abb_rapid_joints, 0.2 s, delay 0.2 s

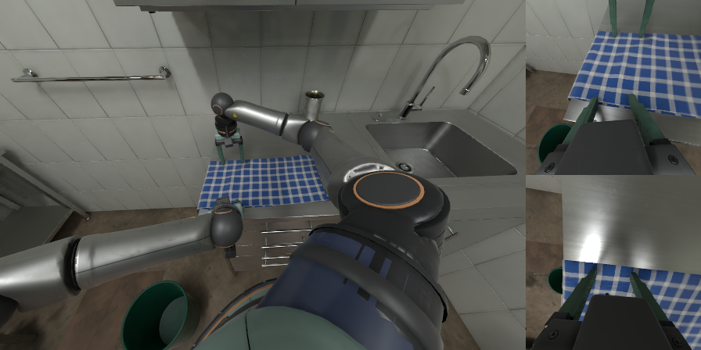R joints 63 47 -56 76 -111 98 -117, 515 -352 925, 1 -1 -100, -67 -75 0, 63. L joints 87 -15 -110 96 38 -70 98, 375 -204 927, 58 -37 -72, -52 -85 1, 57. Torso joints 380. Head -48 48. Camera 92 -58 1399, 45 -50 -74, -74 -67 0
T_ROB_R: MoveAbsJ [63.0,47.4,-56.3,75.7,-111.1,97.6,-116.7], vmax, fine, tool0;
T_ROB_R: g_MoveTo 63.0;
T_ROB_L: MoveAbsJ [86.7,-15.3,-110.0,96.2,38.1,-70.3,97.9], vmax, fine, tool0;
T_ROB_L: g_MoveTo 56.7;
Set_torso [380.5];
Set_head [-48.1,48.1];

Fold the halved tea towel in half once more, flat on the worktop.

T_ROB_R: MoveAbsJ [63.1,47.4,-56.3,75.6,-111.1,97.6,-116.8], vmax, fine, tool0;
T_ROB_L: MoveAbsJ [86.4,-15.3,-110.4,95.9,37.7,-70.0,98.0], vmax, fine, tool0;
T_ROB_L: g_MoveTo 53.6;
